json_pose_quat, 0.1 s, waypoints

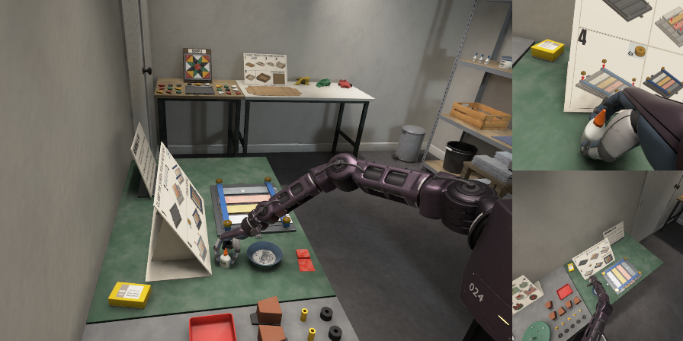R 536 -475 24, 22 34 -91, 87 -50 3, 28, tips 13 17 105, 20 57 105, 6 58 105, -9 35 50, -18 34 45. Base. Camera 651 330 765, -21 -86 -46, -98 20 7
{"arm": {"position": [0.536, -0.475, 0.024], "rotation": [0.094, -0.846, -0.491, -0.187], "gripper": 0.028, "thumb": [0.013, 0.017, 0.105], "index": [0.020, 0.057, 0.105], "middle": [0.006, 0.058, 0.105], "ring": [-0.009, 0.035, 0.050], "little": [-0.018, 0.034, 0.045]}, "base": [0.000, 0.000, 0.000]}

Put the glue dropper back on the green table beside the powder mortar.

{"arm": {"position": [0.536, -0.474, 0.023], "rotation": [0.095, -0.846, -0.491, -0.186], "gripper": 0.013, "thumb": [0.012, 0.020, 0.104], "index": [0.020, 0.055, 0.105], "middle": [0.006, 0.056, 0.104], "little": [-0.017, 0.034, 0.045]}, "base": [0.000, 0.001, 0.000]}
